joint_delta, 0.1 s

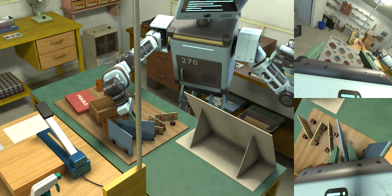R joints 101 14 -57 40 -91 97 -85, 643 -131 115, -16 47 -87, 95 32 0, 26. L joints 30 46 63 144 -98 85 24, 355 431 385, 97 -20 -11, -17 -96 24, 110. Torso joints 435. Base. Camera 1668 386 966, -77 -35 -53, -41 91 0

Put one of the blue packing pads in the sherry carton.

R501500500500500501501474
